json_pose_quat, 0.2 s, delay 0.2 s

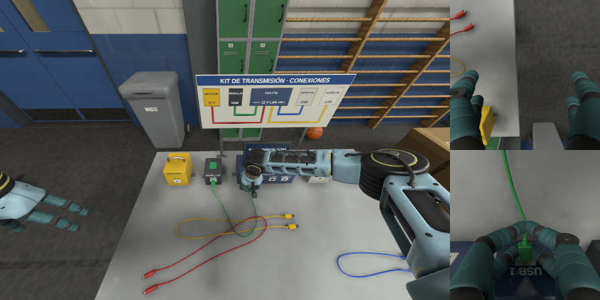R 509 -110 41, 18 0 -98, -1 100 0, 0, tips 18 -4 131, 19 6 131, -19 14 131, -19 -13 130. L 286 429 254, 0 0 -100, 0 100 0, 112, tips 19 66 131, 19 -66 131, -19 -66 131, -19 66 131. Base. Camera 136 1 640, 71 -1 -70, -1 -100 0
{"right": {"position": [0.509, -0.110, 0.041], "rotation": [0.090, -0.004, 0.996, 0.000], "gripper": 0.000, "thumb": [0.018, -0.004, 0.131], "index": [0.019, 0.006, 0.131], "middle": [-0.019, 0.014, 0.131], "ring": [-0.019, -0.013, 0.130]}, "left": {"position": [0.286, 0.429, 0.254], "rotation": [0.001, 0.001, 1.000, 0.001], "gripper": 0.112, "thumb": [0.019, 0.066, 0.131], "index": [0.019, -0.066, 0.131], "middle": [-0.019, -0.066, 0.131], "ring": [-0.019, 0.066, 0.131]}, "base": [0.000, 0.000, 0.000]}

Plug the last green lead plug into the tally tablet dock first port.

{"right": {"position": [0.511, -0.111, 0.041], "rotation": [0.087, -0.004, 0.996, -0.001], "thumb": [0.018, 0.026, 0.109], "index": [0.019, -0.037, 0.092], "middle": [-0.019, -0.030, 0.097], "ring": [-0.019, 0.030, 0.098]}}
